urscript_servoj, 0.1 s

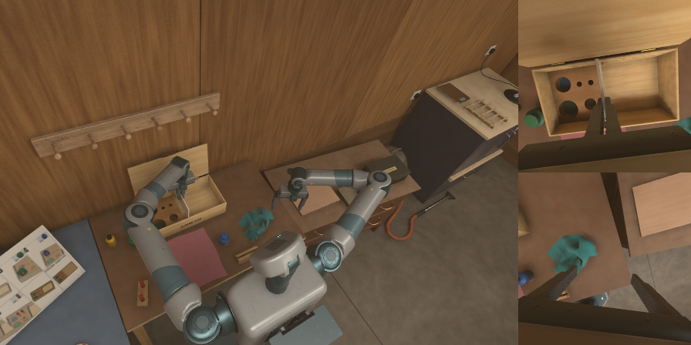R joints 112 74 -123 128 -93 77 -100, 440 -405 161, 0 0 -100, -45 -89 0, 128. L joints 93 10 -105 65 96 -76 54, 736 38 146, 5 0 -100, 0 -100 0, 5. Torso joints 746. Base. Camera -151 355 1537, 47 -42 -77, -51 -85 14
servoj([1.9538, 1.2957, -2.1450, 2.2391, -1.6226, 1.3426, -1.7526]) # right
rq_move(0) # right
servoj([1.6219, 0.1805, -1.8408, 1.1403, 1.6832, -1.3259, 0.9485]) # left
rq_move(245) # left
set_torso([0.746])
set_base([0.000, 0.000, 0.0000])

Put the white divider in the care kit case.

servoj([1.6099, 0.1796, -1.8384, 1.1312, 1.6839, -1.3222, 0.9403]) # left
rq_move(255) # left
